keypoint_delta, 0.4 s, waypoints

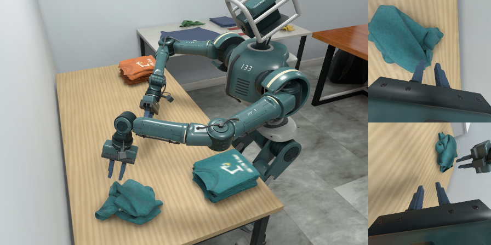R -163 715 993, -19 64 -74, -15 -77 -63, 30. L -241 732 727, -25 95 -18, -97 -24 7, 26. Base. Camera 1619, 0 57 82, 100 0 0

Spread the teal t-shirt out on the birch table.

R499500499501500501501501501 L518488477498502509510505519 B500500500
